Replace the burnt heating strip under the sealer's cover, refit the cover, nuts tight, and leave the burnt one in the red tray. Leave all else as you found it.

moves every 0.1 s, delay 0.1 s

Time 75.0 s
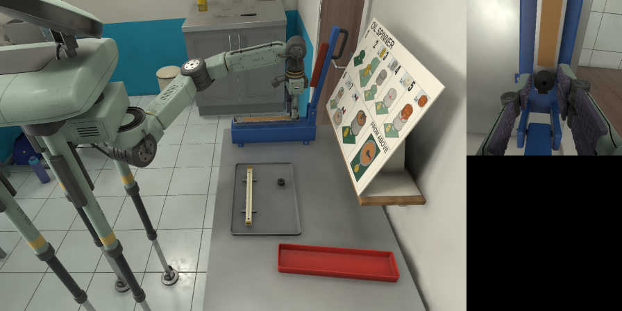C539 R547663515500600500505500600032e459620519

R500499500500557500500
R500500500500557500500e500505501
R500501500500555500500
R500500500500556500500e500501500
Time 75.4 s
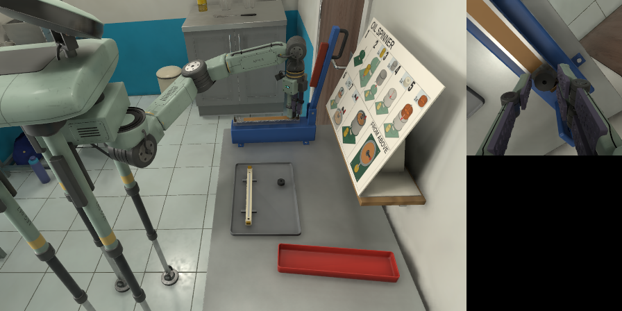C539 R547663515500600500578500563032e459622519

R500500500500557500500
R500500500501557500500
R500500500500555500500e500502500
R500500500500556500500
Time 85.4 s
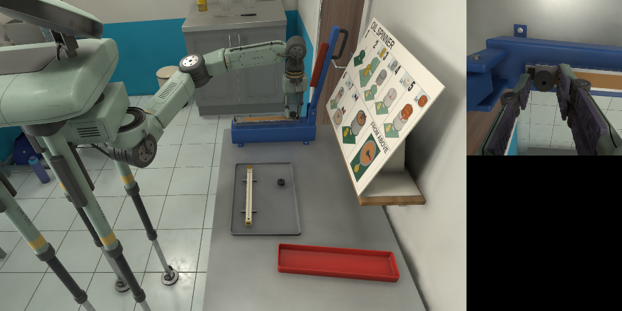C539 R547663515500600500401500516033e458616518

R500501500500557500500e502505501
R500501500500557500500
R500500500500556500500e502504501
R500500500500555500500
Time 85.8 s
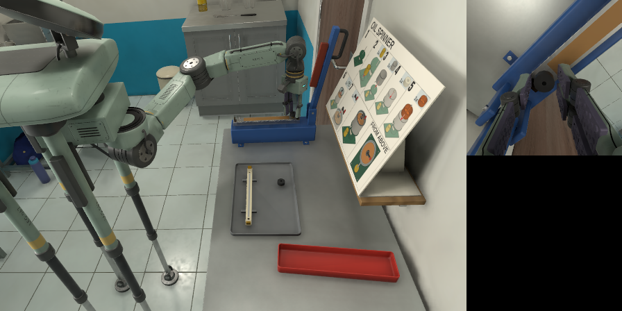C539 R547663515500600500438500579033e458618518

R500500500500556500500
R500500500501556500500e502503500
R500500500501557500500
R500500499500556500500e502502500
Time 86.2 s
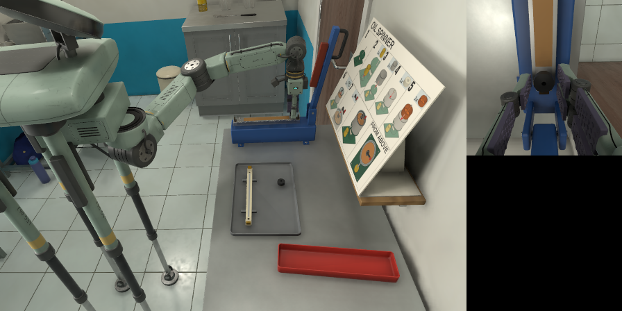C539 R547663515500600500516500599033e458620519

R500500500500556500500
R500500500500549500488
R500500500500509500500e501500500
R500500500500468500500
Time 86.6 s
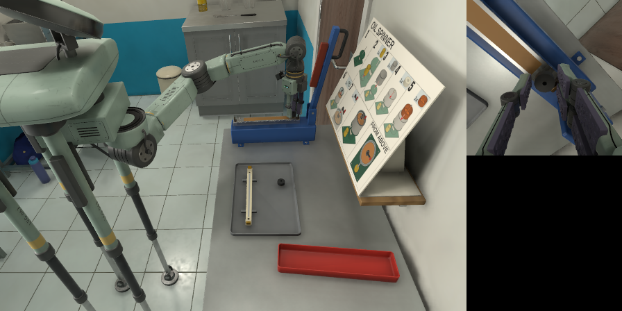C539 R547663515500600500574500568028e459622519

R500500501500448500500e499494499
R500500501500444500500
R500500501500443500500
R500500501500443500496e500494499
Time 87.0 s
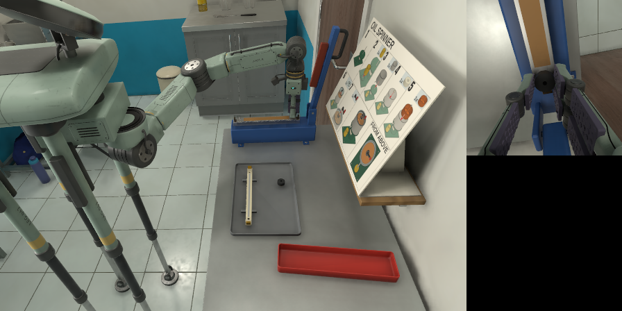C539 R547663515500600500513500599024e459621518

R500500500500444500500
R500500500500443500500e499494499
R499500500500444500500
R499500500500445500500e499494499
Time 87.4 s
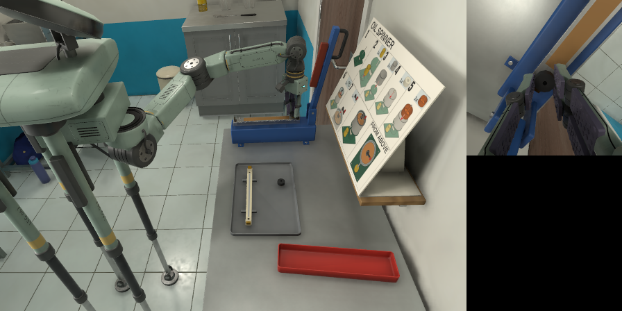C539 R547663515500600500435500576024e458619518

R499500500500444500500
R499500500500443500500e500492498
R499500500499444500500
R499500500499444500500e500492498
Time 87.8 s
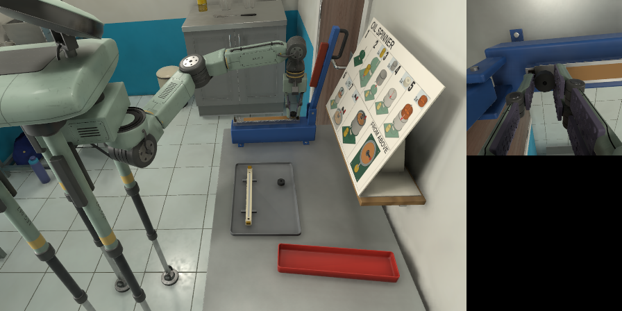C539 R547663515500600501400500503024e458616518

R499500500500444500500
R499500500500444501500
R499500499500444500500e500493498
R499500499500451500510
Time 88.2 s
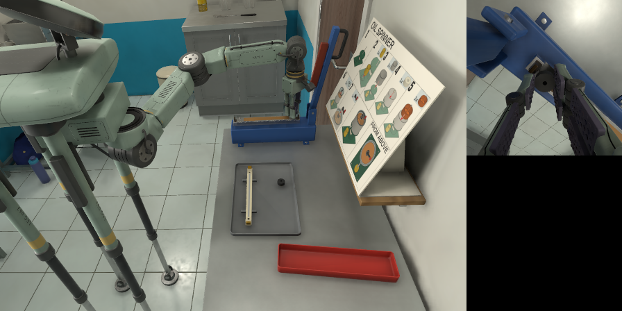C539 R547663515500600500430500428024e457614517

R500500499500490500509
R500500499500532500500e501503501
R500500500500552500500
R500500500500556500500e501506502
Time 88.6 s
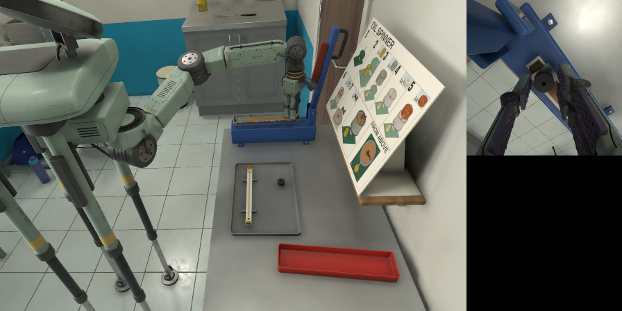C539 R547663515500600500428500431033e457613517

R500500500500555500500
R500500500500556500500e503505501
R500500500500556501500
R500500500500556500500
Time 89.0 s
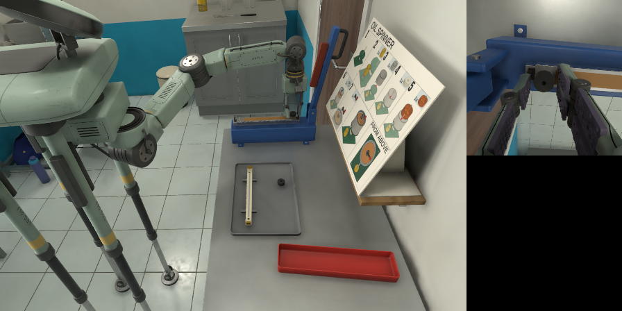C539 R547663515500600500400500506033e458616518

R500501500500557500500e501505501
R500500500500557500500
R500500500500555500500
R500500500500555500500e501504501
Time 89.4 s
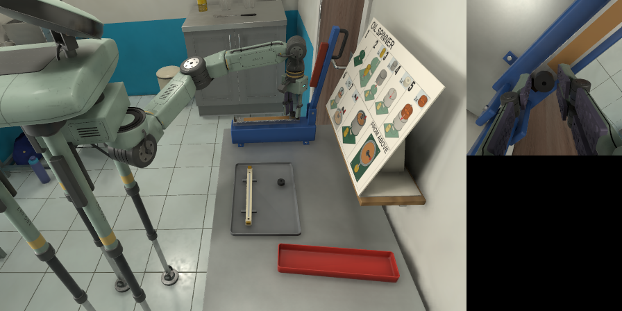C539 R547663515500600500438500579033e458618518

R500500500500556500500
R500500500500557500500e501502500
R500501500500556500500
R500500500500556500500
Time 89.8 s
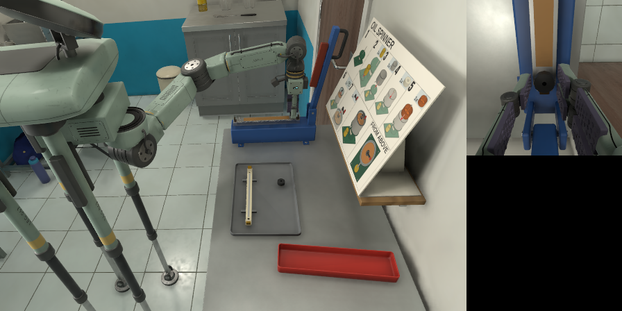C539 R547663515500600500516500599033e459620518

R500500500500556500500e500502500
R500500500500549500488
R500499500500510500500
R500500500500468500500
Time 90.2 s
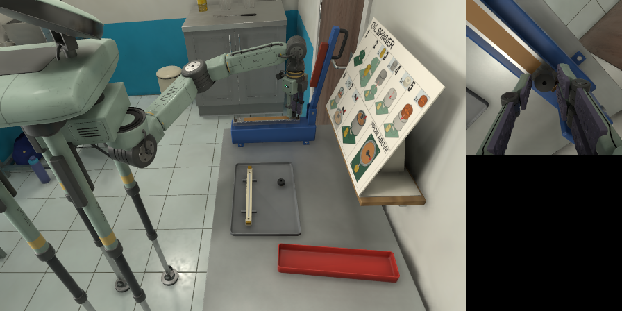C539 R547663515500600500577500564030e459622518

R500500500500448500500e498495500
R500500500500444500500
R500500500501443500500e499494499
R500500500500444500500
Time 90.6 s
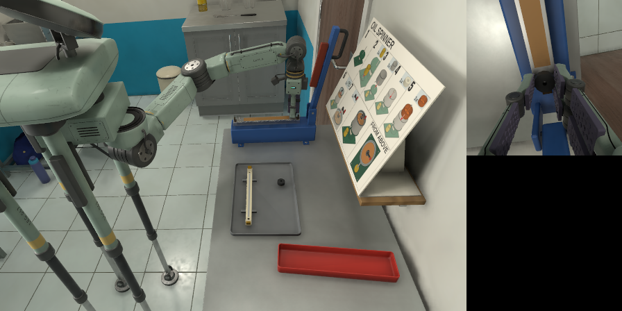C539 R547663515500600500513500599024e459621519

R500500500500444500500e499495499
R500500501500443500500
R500500501500442500500e499494499
R500500501500444500500
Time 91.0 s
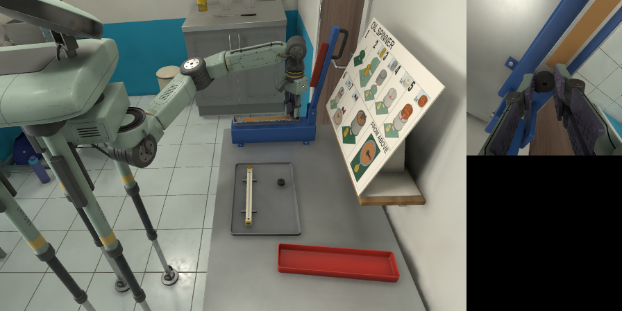C539 R547663515500600500435500576024e458619518

R500500500500444500500e498494499
R500500500500443500500
R499500500500443500500e500491498
R499500500500444500500
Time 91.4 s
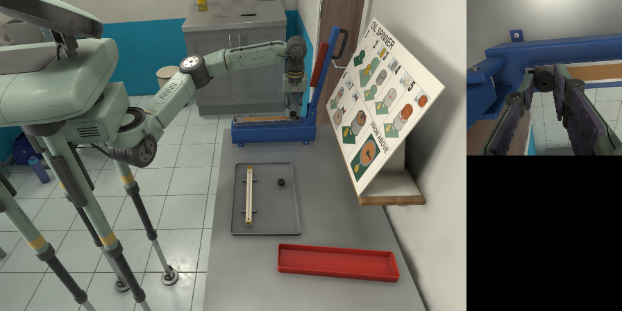C539 R547663515500600500400500503024e458617518

R499500500500444500500
R499500500500444500500e499492498
R499500500500445500500
R499500500500447500500
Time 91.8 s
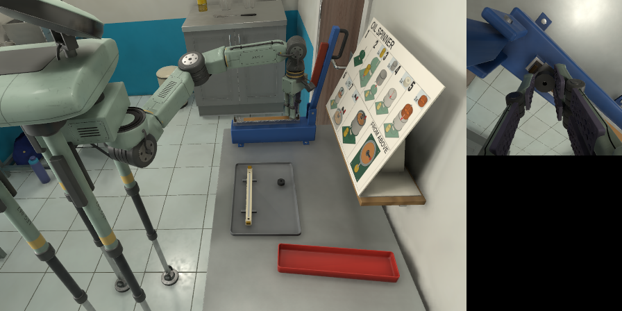C539 R547663515500600500430500428024e457614517

R499500500500467500500e500496499
R499500500500488500500
hold
hold
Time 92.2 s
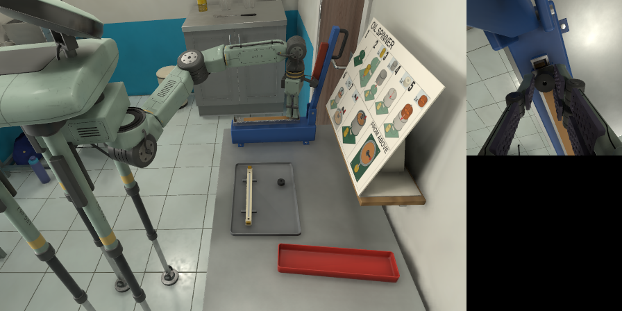C539 R547663515501600501464501407024e457612516

R499500499499523501510
R499500499499546501509e502506501
R499500500500555500500
R500500500500557500500e501506502
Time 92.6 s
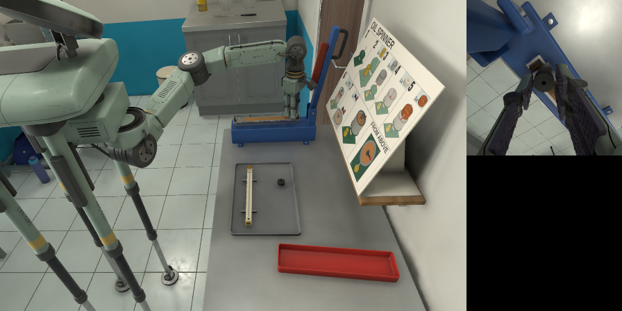C539 R547663515500600500428500430031e457613517

R501501500500556500500
R501501500500556500500e502506501
R500500500500556500500
R500499499500556500500e501505501
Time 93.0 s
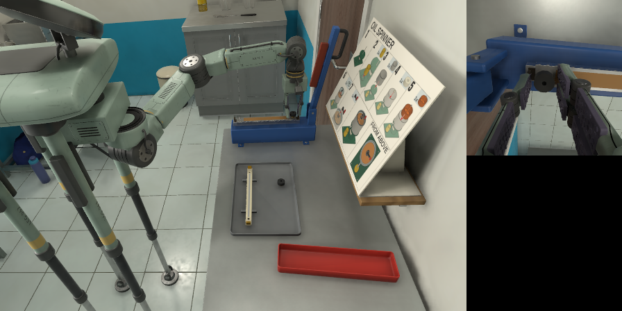C539 R547663515500600500400500507033e458616518

R500500499500556500500
R500500500500556500500e501504501
R500501500500555500500
R500501500500556500500e502503500
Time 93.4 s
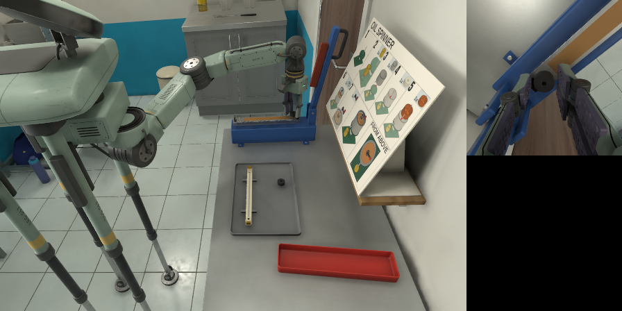C539 R547663515500600500437500578033e458618518

R500501500500557500500
R500499500501556500500
R500499500501557500500e500505501
R500500500500549500488
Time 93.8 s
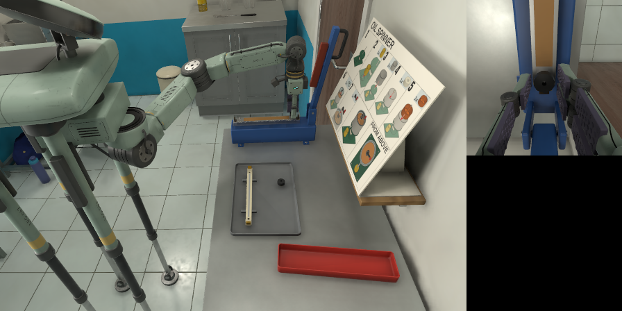C539 R547663515500600500527500596033e459621519

R500501500500509500500e500499500
R500501500500469500500
R500499500500447500500e499494499
R500499501500444500500
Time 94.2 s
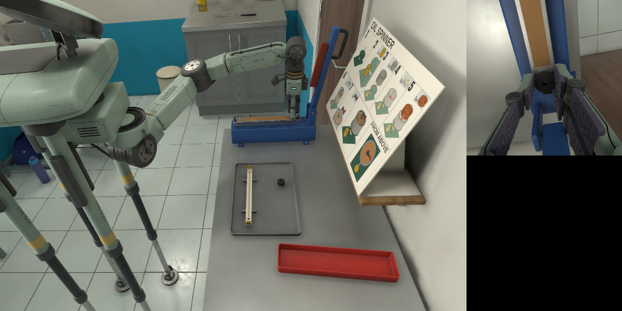C539 R547663515500600500514500599024e459621519

R500499501500443500500e499494499
R500499501500444500496
R500499500500444500500e498495499
R499499500500443500500
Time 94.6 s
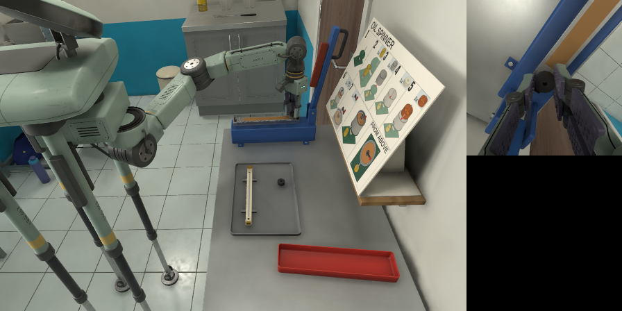C539 R547663515500600500428500569024e458619518

R499499500500443500500e498494499
R499499500500443500500
R499499500500444500500e499492498
R499499500500444500500
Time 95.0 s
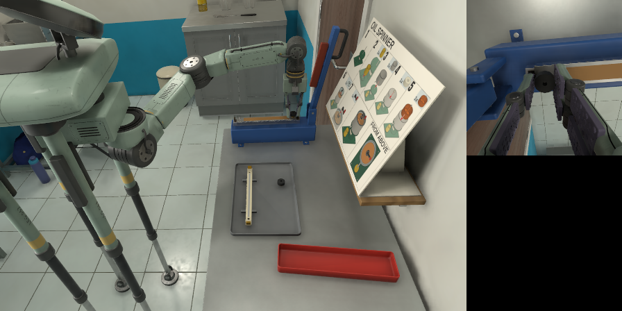C539 R547663515500600500400500503024e458617518

R499499500500444500500e498492498
R499499500500444500500
R499499500500443500500e497492498
R499499499500448500500
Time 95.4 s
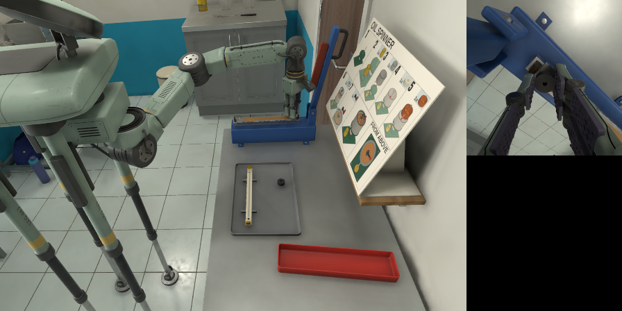C539 R547663515500600500430500428024e458614517

R499499499500466500500
hold
hold
hold
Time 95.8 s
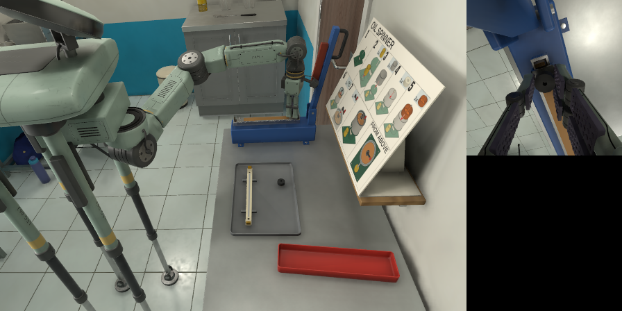C539 R547663515500600501464501407024e457612517

R500500499499521500510e500501500
R500500499499543500509
R500500499499553500500
R500500500500553501500e501505501
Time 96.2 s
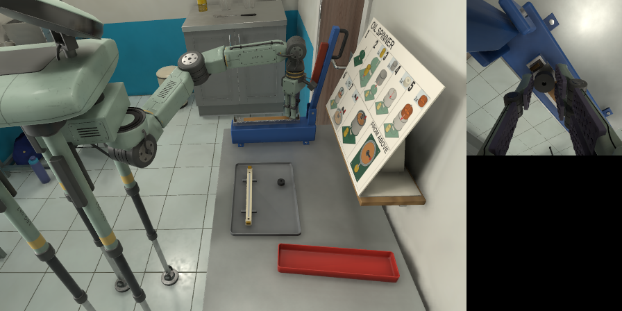C539 R547663515501600500430501428030e457613517

R500500500500552501500
R500500500500553500500
R500501500500552500500e500506502
R500500500500551500500
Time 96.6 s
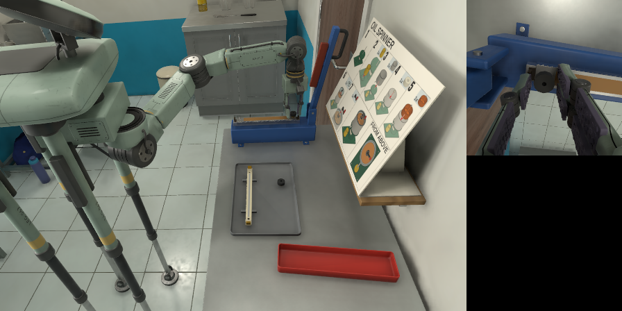C539 R547663515500600500400500498033e458616518

R500499500500552500500e500505501
R500500500500553500500
R500501500500552500500e502502500
R500501500500552500500
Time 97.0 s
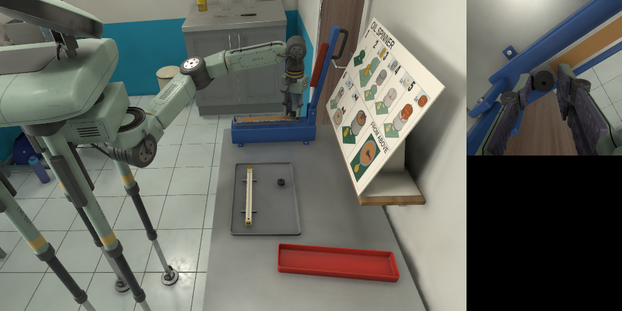C539 R547663515500600500427500568033e458619518

R500499500500552500500
R500500500500552500500e501504501
R500500500500553500500
R500500500500552500500
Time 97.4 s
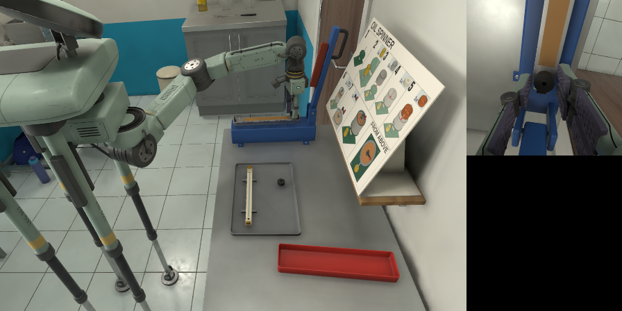C539 R547663515500600500496500600033e459620518

R500500500500552500500e501503500
R500501500501552500500
R500500500500552500500e500501500
R500500500500551500500
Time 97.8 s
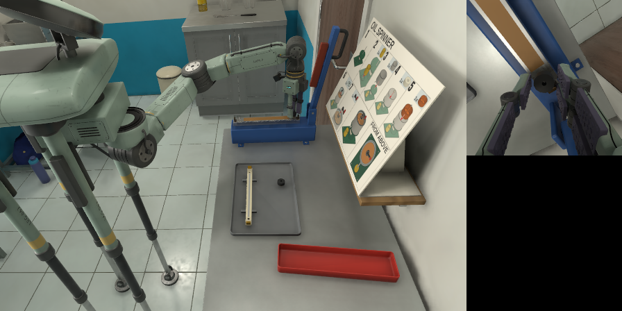C539 R547663515500600500567500574033e459622519

R500499500500553500500
R500500500500553500500e501503500
R500501500500552500500
R500500500500551500500e500501500
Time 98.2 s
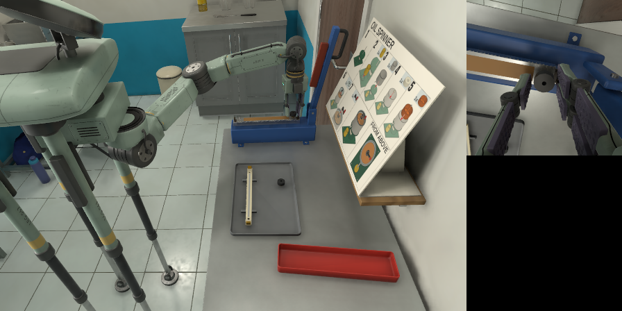C539 R547663515500600500600500505033e459623519

R500500500500552500500
R500500500500552500500
R500500500500551500500e500502500
R500500500500544500488
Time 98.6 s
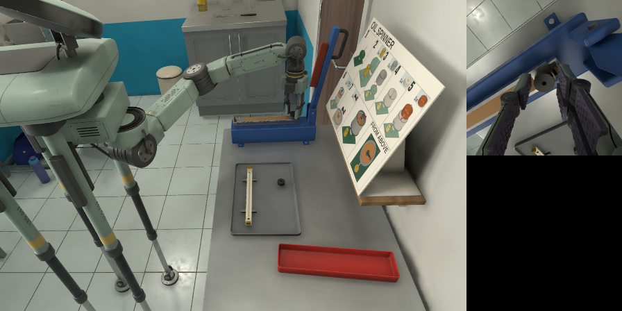C539 R547663515500600500575500434033e460625519

R500500500500507500500
R500500500500468500500e499497500
R500500500500448500500
R500500500501445500500e498496500
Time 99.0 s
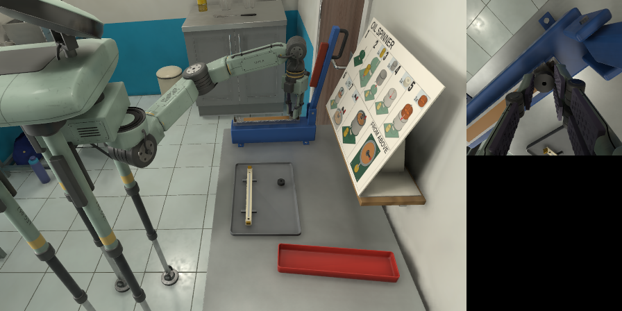C539 R547663515500600500579500439024e460625519

R500500500500444500500
R500500500500443500500e498497500
R500500500500444500500
R500500500500444500500e500495499
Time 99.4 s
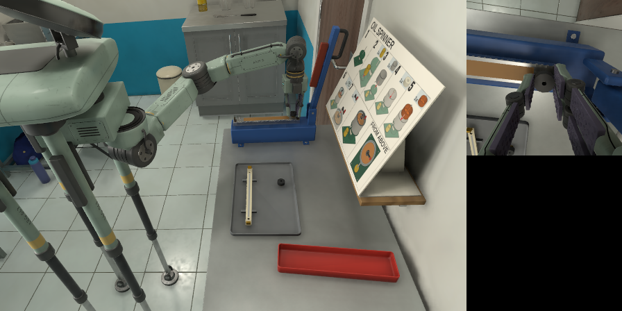C539 R547663515500600500598500517024e459623519

R500500500500443500500
R500500500500443500500
R500500500500444500500e498496500
R500500500500443500500
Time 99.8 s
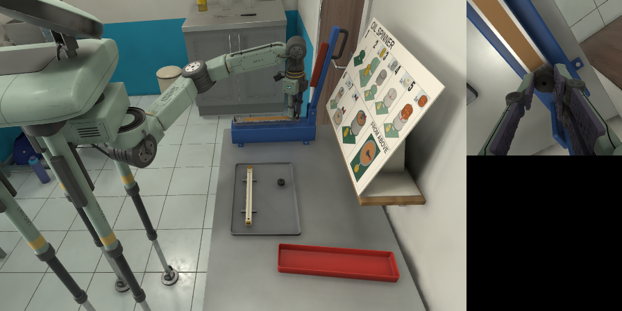C539 R547663515500600500553500585024e459622519

R500499500500443500500e499494499
R500499500500445500500
R500498500500444500500e498494499
R500498500500448500500
